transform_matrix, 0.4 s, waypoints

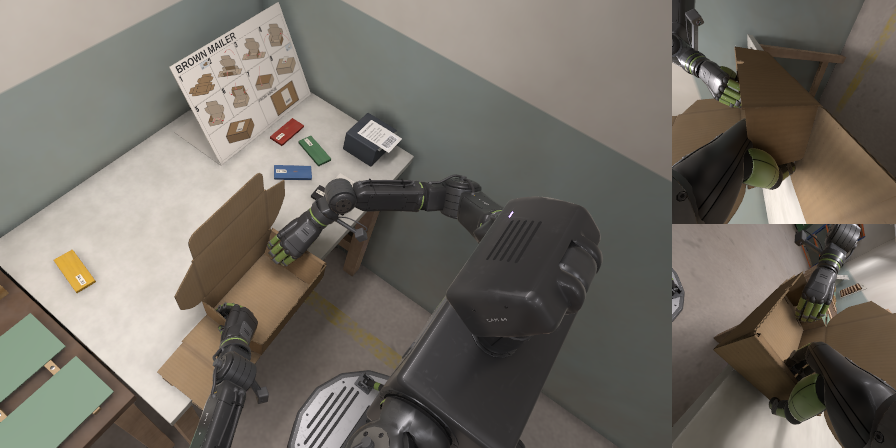R 470 -118 839, 39 1 -92, -5 100 -1, 35, tips 15 22 125, 21 72 126, 4 72 125, -13 72 122, -27 74 109. L 461 117 821, 70 6 -71, -4 100 4, 0, tips 17 -39 124, 24 -51 124, 4 -51 126, -12 -51 121, -27 -50 109. Base. Camera 123 365 1883, 24 -50 -83, -80 -59 13
right matrix: -0.918 -0.045 0.393 0.470 -0.044 0.999 0.012 -0.118 -0.393 -0.006 -0.919 0.839; gripper: 0.035; thumb: 0.015 0.022 0.125; index: 0.021 0.072 0.126; middle: 0.004 0.072 0.125; ring: -0.013 0.072 0.122; little: -0.027 0.074 0.109
left matrix: -0.716 -0.039 0.697 0.461 0.000 0.998 0.057 0.117 -0.698 0.041 -0.715 0.821; gripper: 0.000; thumb: 0.017 -0.039 0.124; index: 0.024 -0.051 0.124; middle: 0.004 -0.051 0.126; ring: -0.012 -0.051 0.121; little: -0.027 -0.050 0.109
base: 0.000 0.000 0.000

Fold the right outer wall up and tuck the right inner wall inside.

right matrix: -0.919 -0.045 0.392 0.471 -0.044 0.999 0.011 -0.124 -0.392 -0.008 -0.920 0.825; gripper: 0.025; thumb: 0.015 0.031 0.125; index: 0.021 0.070 0.126; middle: 0.004 0.070 0.126; ring: -0.013 0.062 0.122; little: -0.027 0.066 0.109
left matrix: -0.725 -0.041 0.687 0.459 0.002 0.998 0.062 0.121 -0.688 0.046 -0.724 0.810; thumb: 0.019 -0.071 0.108; index: 0.020 -0.038 0.117; middle: 0.005 -0.042 0.121; ring: -0.012 -0.048 0.120; little: -0.027 -0.049 0.108
